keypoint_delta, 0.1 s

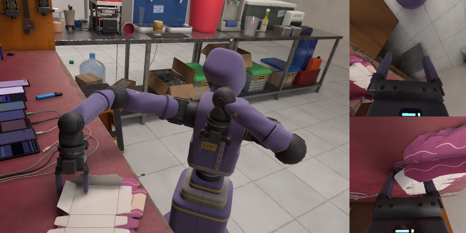R -211 571 576, 9 94 -34, 99 -5 11, 59. L 175 485 694, 0 100 0, 97 0 -25, 68. Camera 1400, 6 48 88, 99 -12 0

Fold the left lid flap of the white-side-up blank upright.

R500503500504499501495499500 L500500500500500500500500500
